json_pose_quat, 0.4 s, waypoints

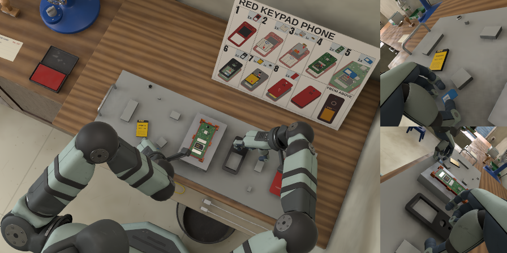R 503 -203 886, -22 -1 -97, 1 100 -1, 36, tips 13 6 94, 13 73 95, 5 36 62, -8 34 55. L 410 57 828, 19 -9 -98, -37 -93 1, 12, tips 14 -23 91, 15 -57 92, 5 -37 63, -8 -34 56. Base. Camera 118 -203 2201, 28 14 -95, 42 -91 -1
{"right": {"position": [0.503, -0.203, 0.886], "rotation": [0.113, -0.004, -0.994, 0.003], "gripper": 0.036, "thumb": [0.013, 0.006, 0.094], "index": [0.013, 0.073, 0.095], "middle": [0.005, 0.036, 0.062], "ring": [-0.008, 0.034, 0.055]}, "left": {"position": [0.410, 0.057, 0.828], "rotation": [0.027, 0.977, -0.185, 0.105], "gripper": 0.012, "thumb": [0.014, -0.023, 0.091], "index": [0.015, -0.057, 0.092], "middle": [0.005, -0.037, 0.063], "ring": [-0.008, -0.034, 0.056]}, "base": [0.000, 0.000, 0.000]}

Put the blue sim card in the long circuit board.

{"right": {"position": [0.502, -0.204, 0.887], "rotation": [0.113, -0.004, -0.994, 0.004], "index": [0.013, 0.072, 0.095], "middle": [0.005, 0.037, 0.062]}, "left": {"position": [0.410, 0.058, 0.824], "rotation": [0.026, 0.977, -0.185, 0.105], "gripper": 0.006, "thumb": [0.014, -0.028, 0.090], "index": [0.015, -0.051, 0.091], "middle": [0.005, -0.037, 0.062], "ring": [-0.008, -0.034, 0.055]}}
